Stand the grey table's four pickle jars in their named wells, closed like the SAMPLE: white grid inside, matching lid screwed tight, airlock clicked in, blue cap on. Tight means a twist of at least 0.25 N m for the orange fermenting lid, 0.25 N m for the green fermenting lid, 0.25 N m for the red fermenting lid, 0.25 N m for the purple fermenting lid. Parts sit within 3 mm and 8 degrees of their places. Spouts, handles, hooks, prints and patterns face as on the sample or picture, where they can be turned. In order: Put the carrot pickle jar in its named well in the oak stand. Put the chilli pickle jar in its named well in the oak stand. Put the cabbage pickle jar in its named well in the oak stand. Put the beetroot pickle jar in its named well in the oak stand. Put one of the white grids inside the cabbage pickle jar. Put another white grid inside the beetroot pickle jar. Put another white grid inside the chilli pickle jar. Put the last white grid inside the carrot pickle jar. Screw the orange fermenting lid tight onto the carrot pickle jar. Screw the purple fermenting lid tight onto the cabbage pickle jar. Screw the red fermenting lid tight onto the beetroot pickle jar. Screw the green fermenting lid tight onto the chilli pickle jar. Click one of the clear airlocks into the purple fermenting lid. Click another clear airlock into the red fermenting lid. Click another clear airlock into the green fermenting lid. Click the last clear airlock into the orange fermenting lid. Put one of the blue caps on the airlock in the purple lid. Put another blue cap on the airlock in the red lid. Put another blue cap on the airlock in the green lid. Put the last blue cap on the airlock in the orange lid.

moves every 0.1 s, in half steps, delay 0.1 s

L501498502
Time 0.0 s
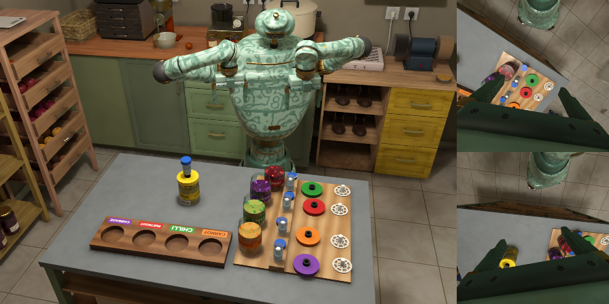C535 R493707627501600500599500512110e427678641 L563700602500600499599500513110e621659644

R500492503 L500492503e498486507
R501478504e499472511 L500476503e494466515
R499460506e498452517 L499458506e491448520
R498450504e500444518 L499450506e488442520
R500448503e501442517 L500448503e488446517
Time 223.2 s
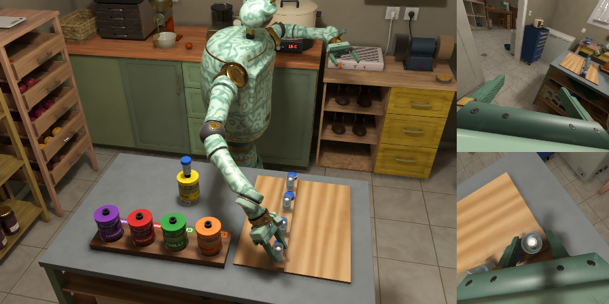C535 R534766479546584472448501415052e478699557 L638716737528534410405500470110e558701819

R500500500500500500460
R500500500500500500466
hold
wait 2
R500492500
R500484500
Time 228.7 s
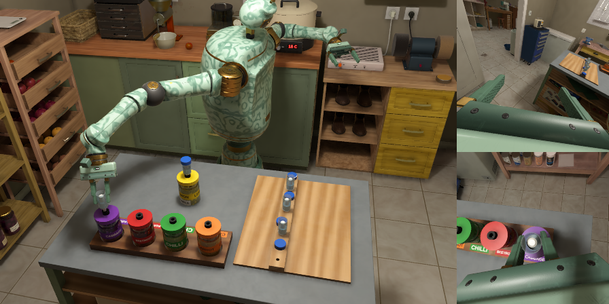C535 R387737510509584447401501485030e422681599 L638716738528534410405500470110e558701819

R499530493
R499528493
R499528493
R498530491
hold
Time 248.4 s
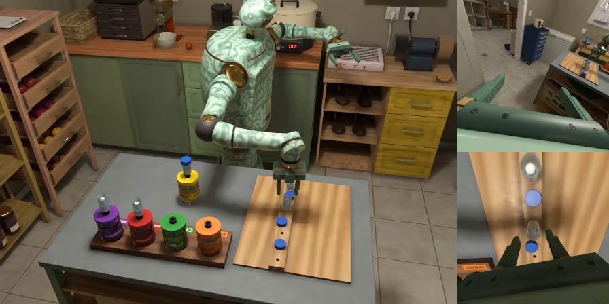C535 R545756540500600500600500497051e475694557 L638716737528534410405500470110e558701819

R499546498500498497500
R500546500
R498540501
R498528501
R500516500
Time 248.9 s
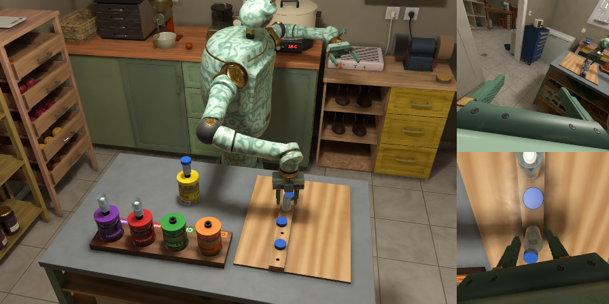C535 R545766540501600500600499498051e475697557 L638716737528534410405500470110e558701819

R500506500
hold
hold
R500498500500500500460
R500498500500500500460
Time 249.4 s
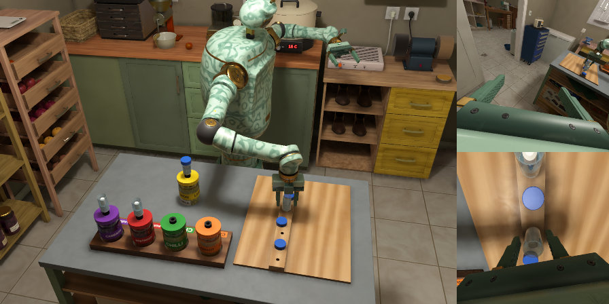C535 R545767540501600500600499498031e476697557 L638716737528534410405500470110e558701819

R500500500500500500469
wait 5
R498500501
hold
hold
R498492501
R498484501
R500474500
R496468498
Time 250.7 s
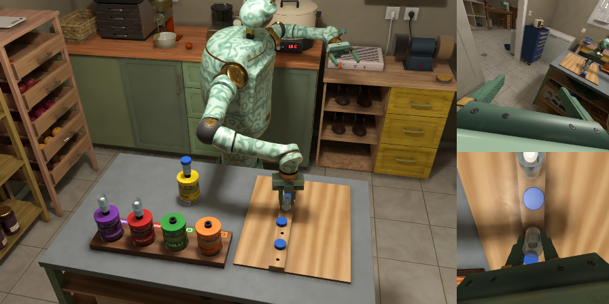C535 R545764540501600500600499498030e475696557 L638716737528534410405500470110e558701819

R480458491
R458452483
R433446475
R418446469
R412446466500500503500
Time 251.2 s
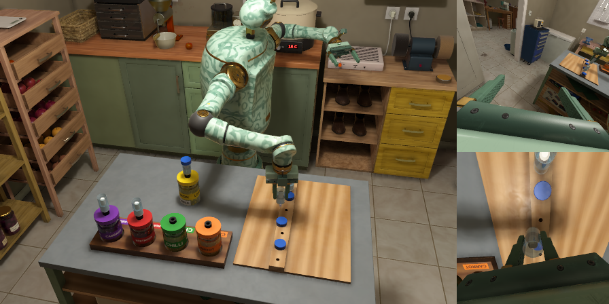C535 R532752535502600500600498498030e465683560 L638716737528534410405500470110e558701819

R408448464e446442529
R408452464e447450533
R406456464
R403460463
R404464462
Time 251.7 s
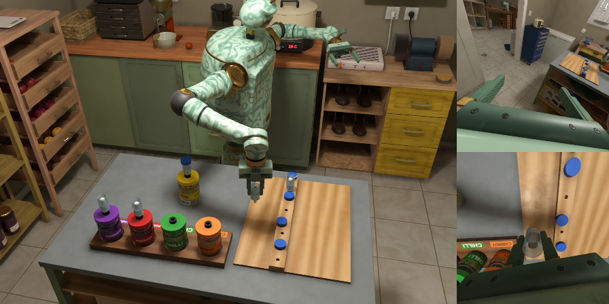C535 R510741526501600500600499498030e451669569 L638716737528534410405500470110e558701819

R401470462
R400476460500502503500
R399478459
R401480462e477500519
R401482462
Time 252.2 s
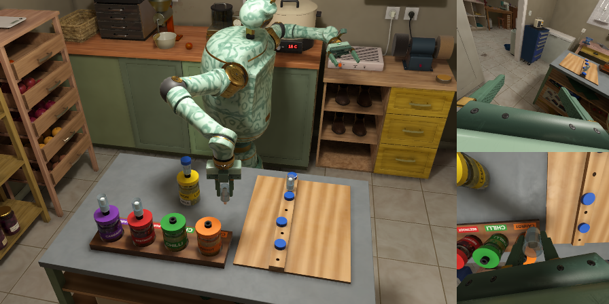C535 R481734515501600500600499497030e444665576 L638716737528534410405500470110e558701819

R399482461
R399484461
R400488460
R404494462
R415498466
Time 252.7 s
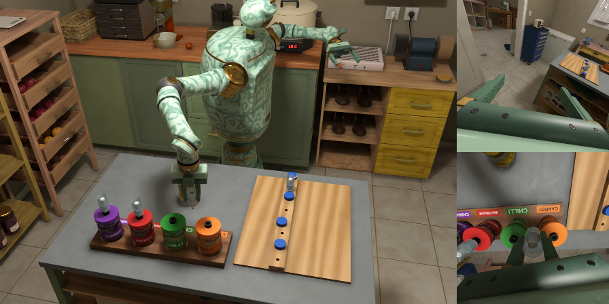C535 R457731506501600500600499497030e442668576 L638716737528534410405500470110e558701819

R437502474
R462504485
R484502493
hold
hold
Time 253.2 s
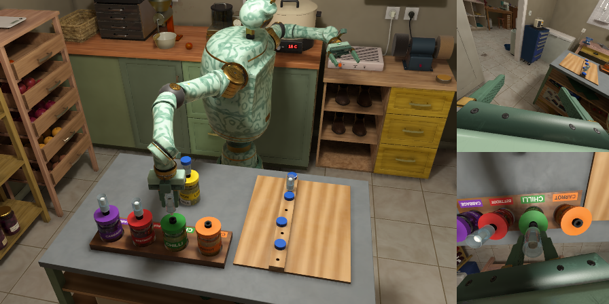C535 R445731501500600499600500497030e444671574 L638716737528534410405500470110e558701819

hold
hold
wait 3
R500508500502500499500
R502518499
R502520499500500497500
